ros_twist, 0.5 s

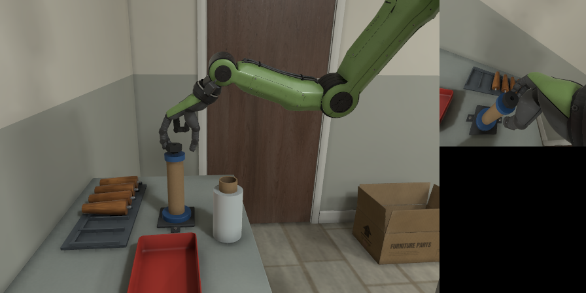R 607 -302 1014, 0 0 -100, 91 -41 0, 54, tips 14 17 124, 23 89 125, 5 83 125, -10 40 66. Camera 597 452 1251, -11 -95 -30, -99 12 1

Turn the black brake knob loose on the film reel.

twist: {linear: {x: 0.002, y: 0.007, z: 0.001}, angular: {x: 0.00, y: -0.01, z: 0.02}}
gripper: {position: 0.038}
thumb: {thumb_x: 0.000, thumb_y: 0.000, thumb_z: 0.000}
index: {index_x: 0.002, index_y: -0.022, index_z: -0.003}
middle: {middle_x: 0.000, middle_y: -0.009, middle_z: -0.001}
ring: {ring_x: 0.000, ring_y: 0.000, ring_z: 0.000}
